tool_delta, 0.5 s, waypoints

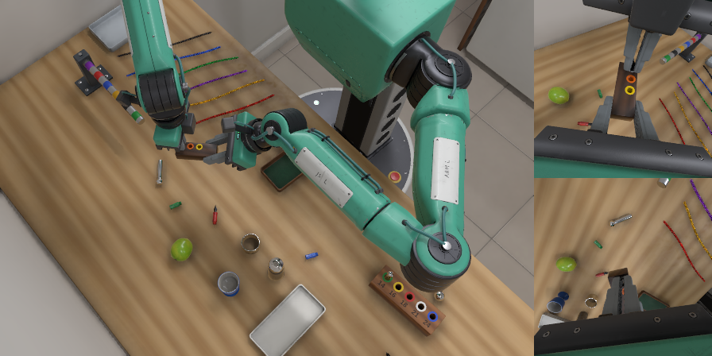R -198 1029 526, 1 100 1, 13 -2 99, 5. L -133 1052 515, -76 65 6, 8 -1 100, 31. Camera 2051, -1 92 39, 100 1 0

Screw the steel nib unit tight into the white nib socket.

R500500499501500590513 L500500500500500500469
